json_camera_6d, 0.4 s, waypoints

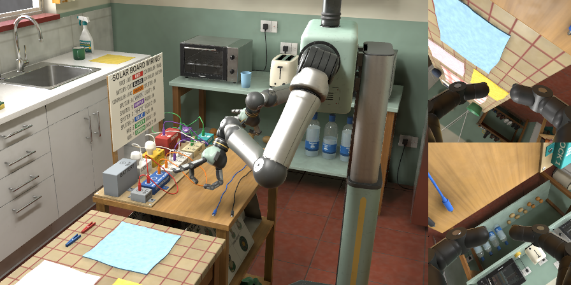R 146 -58 2308, -8 47 88, -75 -61 26, 20, tips 0 -20 129, 23 101 131, 0 17 131, -23 102 129. L -49 152 1815, -46 88 -12, 88 47 7, 20, tips 0 20 129, 23 -102 129, 0 -18 131, -23 -99 132. Base. Camera 947, 1 -93 -37
{"right": {"position": [0.146, -0.058, 2.308], "rotation": [-0.661, 0.634, -0.401, -0.746, -0.614, 0.258], "gripper": 0.020, "thumb": [0.000, -0.020, 0.129], "index": [0.023, 0.101, 0.131], "middle": [0.000, 0.017, 0.131], "ring": [-0.023, 0.102, 0.129]}, "left": {"position": [-0.049, 0.152, 1.815], "rotation": [-0.116, 0.076, 0.990, 0.879, 0.471, 0.067], "gripper": 0.020, "thumb": [0.000, 0.020, 0.129], "index": [0.023, -0.102, 0.129], "middle": [0.000, -0.018, 0.131], "ring": [-0.023, -0.099, 0.132]}, "base": [0.000, 0.000, 0.000]}

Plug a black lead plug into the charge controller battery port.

{"right": {"position": [0.149, -0.059, 2.319], "rotation": [-0.663, 0.628, -0.409, -0.744, -0.614, 0.263], "gripper": 0.020, "thumb": [0.000, -0.020, 0.129], "index": [0.023, 0.104, 0.129], "middle": [0.000, 0.018, 0.131], "ring": [-0.023, 0.102, 0.130]}, "left": {"position": [-0.046, 0.145, 1.823], "rotation": [-0.118, 0.086, 0.989, 0.878, 0.475, 0.063], "gripper": 0.020, "thumb": [0.000, 0.020, 0.128], "index": [0.023, -0.102, 0.130], "middle": [0.000, -0.018, 0.131], "ring": [-0.023, -0.104, 0.128]}, "base": [-0.004, -0.038, -0.031]}
